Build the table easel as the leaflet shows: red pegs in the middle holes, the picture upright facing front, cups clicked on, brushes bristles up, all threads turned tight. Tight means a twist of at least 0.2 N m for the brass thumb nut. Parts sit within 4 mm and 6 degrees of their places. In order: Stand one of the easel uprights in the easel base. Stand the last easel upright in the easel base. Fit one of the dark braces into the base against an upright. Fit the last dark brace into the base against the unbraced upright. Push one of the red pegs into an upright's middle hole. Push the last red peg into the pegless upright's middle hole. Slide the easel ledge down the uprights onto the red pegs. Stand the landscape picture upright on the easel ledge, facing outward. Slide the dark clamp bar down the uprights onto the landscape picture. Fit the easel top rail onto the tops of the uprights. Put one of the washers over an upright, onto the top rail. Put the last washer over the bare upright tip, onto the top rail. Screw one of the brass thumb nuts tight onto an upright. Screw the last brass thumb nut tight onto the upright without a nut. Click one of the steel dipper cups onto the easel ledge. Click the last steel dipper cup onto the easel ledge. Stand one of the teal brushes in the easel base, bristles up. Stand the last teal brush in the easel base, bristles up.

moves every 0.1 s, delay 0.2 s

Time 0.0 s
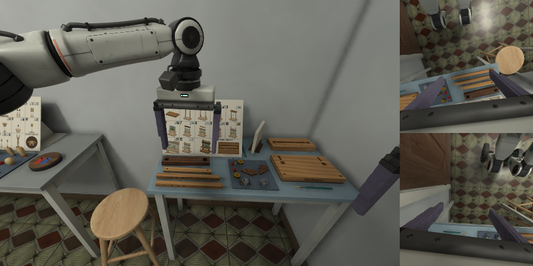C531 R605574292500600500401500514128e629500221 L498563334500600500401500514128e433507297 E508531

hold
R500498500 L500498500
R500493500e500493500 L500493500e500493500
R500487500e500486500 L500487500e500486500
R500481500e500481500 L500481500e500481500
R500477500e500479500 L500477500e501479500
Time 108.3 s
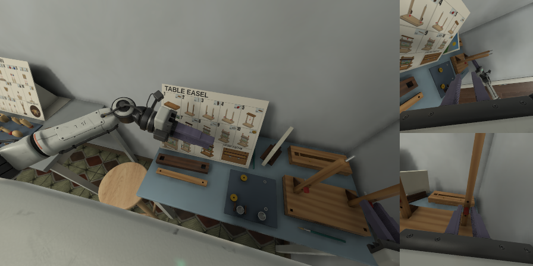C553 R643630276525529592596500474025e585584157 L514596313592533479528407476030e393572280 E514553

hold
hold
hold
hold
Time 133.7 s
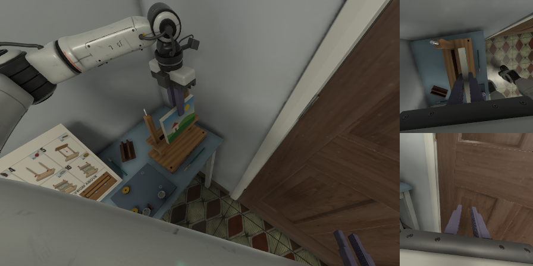C553 R609628255525529592596500473027e545574146 L487594344501600500580500440014e420539312 E514553

L492502507
L483503514
L479504516
L481503515
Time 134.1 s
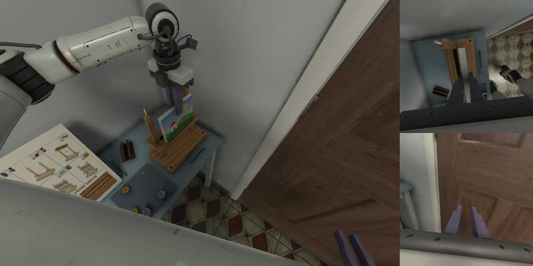C553 R609628255525529592596500473027e545574146 L485594345500600501580500439014e419539312 E514553

L489504508
L496506502500500501500
L500507500
L501507500
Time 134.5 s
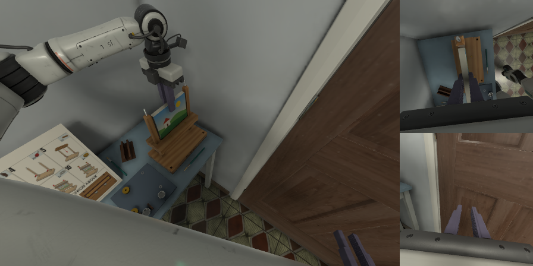C553 R609628255526529592596500473027e545574146 L478596351500600500580500440014e415539310 E514553

hold
hold
L500499500
hold
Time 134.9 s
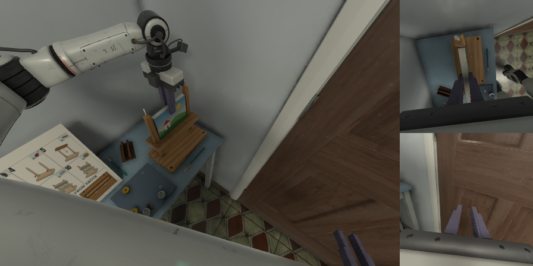C553 R609628255526529592596500473027e545574146 L478599351500600500580500440014e416540310 E514553

L500500500
L500505500
L500509500500500500516
L500506500
L500502500
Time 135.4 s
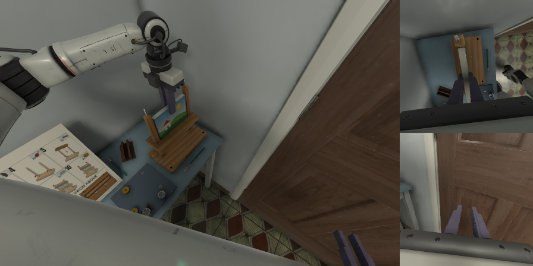C553 R609628255526529592596500473027e545574146 L478599351500600500580500440014e415541310 E514553

hold
hold
hold
L500487500
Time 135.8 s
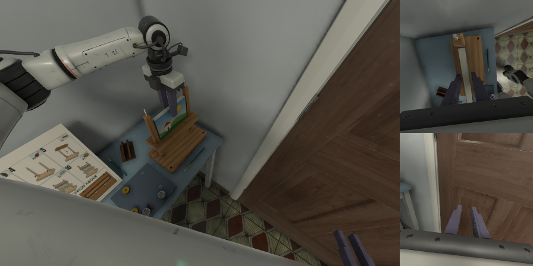C553 R609628255526529592596500473027e545574146 L478601351500600500580500440030e415541310 E514553

L500474500
L501468498
L504471492
L511485479
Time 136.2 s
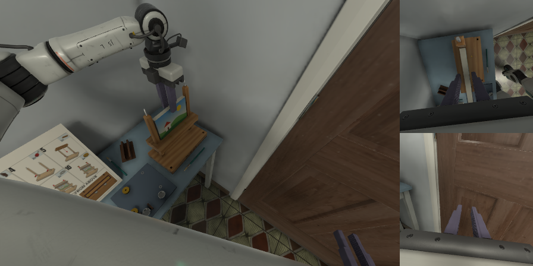C553 R609628255526529592596500473027e545574146 L478594351500600500580500440030e415539311 E514553

L518503465
L519517459
L519524460
L519528462
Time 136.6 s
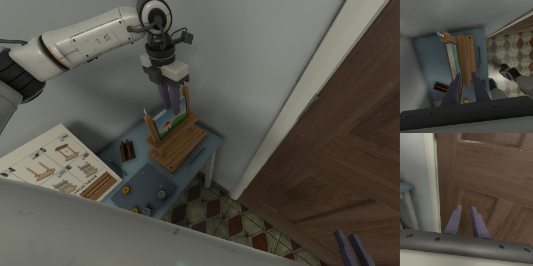C553 R609628255526529592596500473027e545574146 L483590340500600501580501439030e416537311 E514553

L519528463
L517525467
L513521473
L508512484
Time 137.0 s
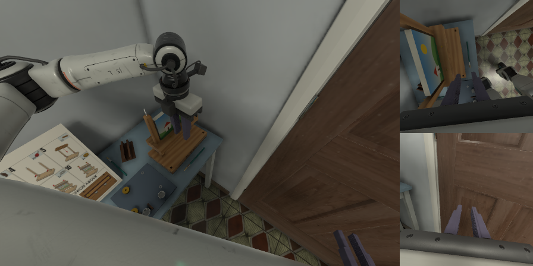C553 R609628255526529592596500473027e545574146 L492602323499600501580501440030e418544311 E514553

hold
L500500500
hold
hold
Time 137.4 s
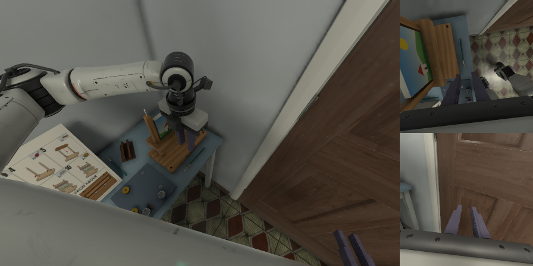C553 R609628255526529592596500473027e545574146 L494606317500600500580501440030e420547311 E514553

hold
hold
L500500501
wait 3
B500500502
B499500506
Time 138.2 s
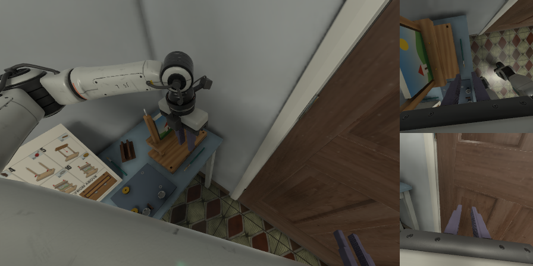C553 R609628255526529592596500473027e545574146 L494606317500600500580500440030e420547311 E514553

B498500513
B496500521
L499500500 B495500528
B494500534
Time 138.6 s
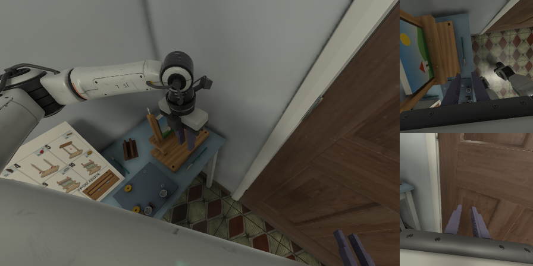C553 R609628255525529592596500473027e544574146 L494606317500600500580500440030e421547312 E514553

R500500501 B494500540
B493499546
B492499551
L499500500500499500500 B490500557
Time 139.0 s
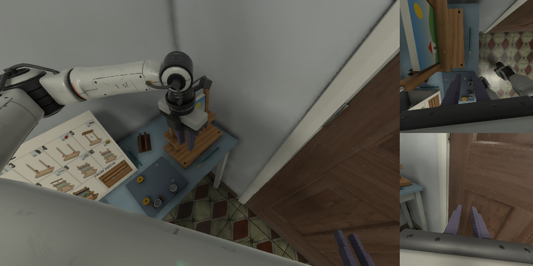C553 R609628255526529592596500473027e544574145 L494606317500600500580500440030e422547313 E514553

R499500500 B489500562
B489499566
B489499570
B488499574
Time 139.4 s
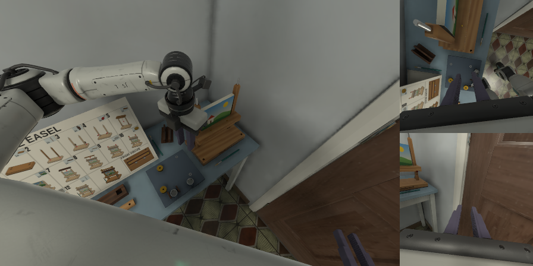C553 R609628256526529592596500473027e543574145 L494606317500600500580500440030e423547314 E514553

B488499576
B487499578
R500500500 B487499580
B487499582
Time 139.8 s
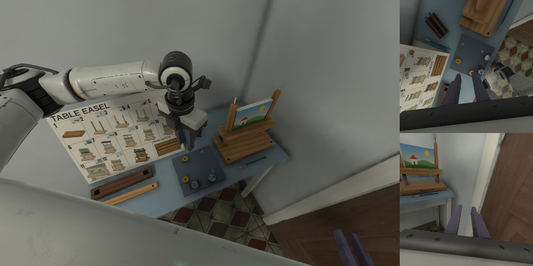C553 R609628256526529592596500473027e543574145 L494606317500600500580500440030e423547314 E514553

B487499582
B486499581
B486499581
B487499580
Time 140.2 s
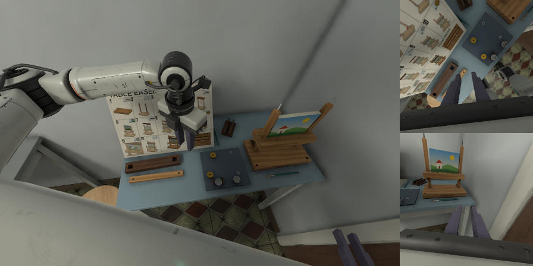C553 R609628256526529592596500473027e543574145 L494606317500600500580500440030e423547314 E514553

B488499577
L500500500 B488499575
B488499572
B489500568
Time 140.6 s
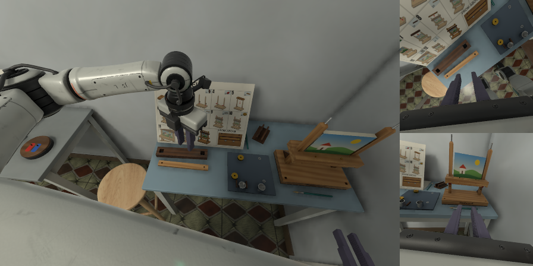C553 R609628256526529592596500473027e543574145 L494606317500600500580500440030e423547314 E514553

B490500564
B490499560
B491499555
B492500549
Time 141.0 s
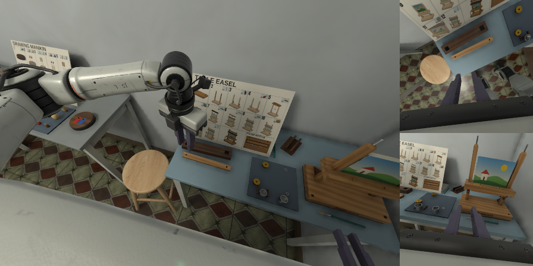C553 R609628256526529592596500473027e543574145 L494606317500600500580500440030e422547313 E514553

L501500500 B493500543
B494500537
R501500499 B495500531
B496500524
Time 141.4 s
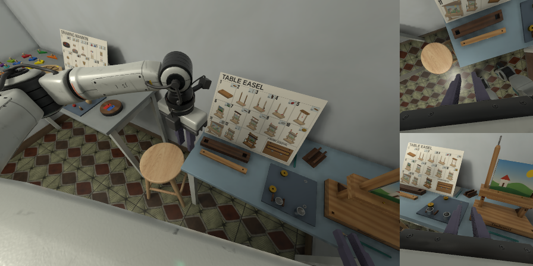C553 R609628256526529592596500473027e544574146 L494606317500600500580500440030e421547312 E514553

B497500517
R500500499 L501500500500501500500 B498500510
hold
hold
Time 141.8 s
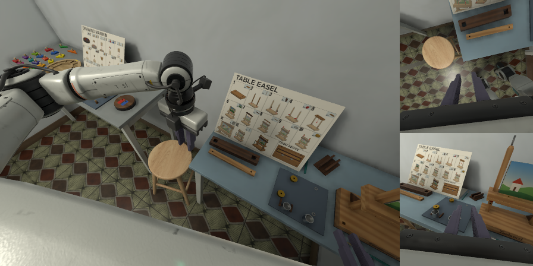C553 R609628255526529592596500473027e545574146 L494606317500600500580500440030e420547311 E514553

hold
hold
hold
E490500
E465500
